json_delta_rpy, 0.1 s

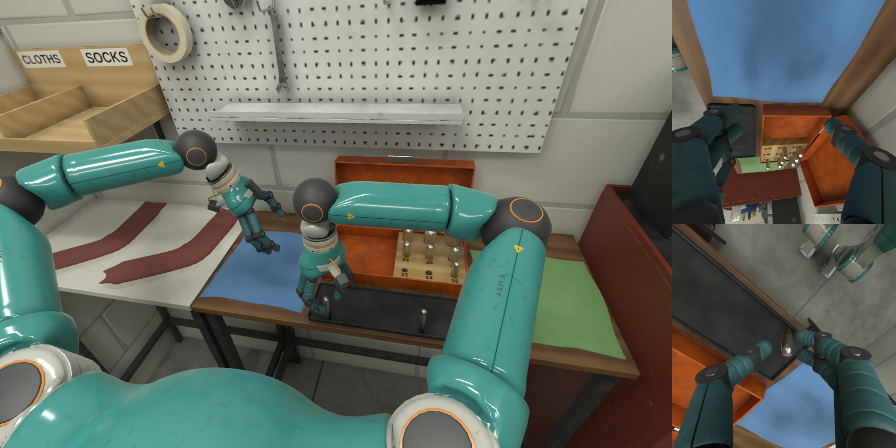R 403 -48 64, 0 0 -100, -65 76 0, 26, tips 0 -22 146, 12 21 147, -12 21 147. L 531 92 132, 18 -42 -89, 98 8 16, 90, tips 0 54 146, 12 -53 147, -12 -53 147. Base. Camera -34 -179 596, 77 18 -61, 17 -98 -7

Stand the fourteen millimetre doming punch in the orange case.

{"right": {"grip": 0.17, "thumb": {"thumb_x": 0.0, "thumb_y": 1.8, "thumb_z": 0.0}, "index": {"index_x": 0.0, "index_y": -2.1, "index_z": 0.0}, "middle": {"middle_x": 0.0, "middle_y": -2.1, "middle_z": 0.0}}}
